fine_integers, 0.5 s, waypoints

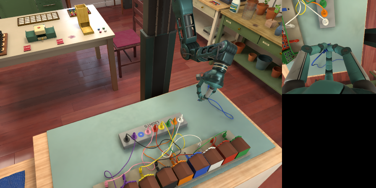R 514 -80 1021, -9 -28 -96, -82 56 -9, 4, tips 0 -14 152, 2 1 150, -12 7 152. Base. Camera 1037 -615 1708, -66 28 -70, 39 92 0
51418,-8016,102097,13434,-25879,3082,353,0,-1378,15201,219,126,14987,-1203,695,15204,0,0,0

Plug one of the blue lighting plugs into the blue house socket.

59926,-17736,102768,11822,-30231,3350,0,0,-481,14801,-140,-129,14735,-254,45,14656,5,0,2
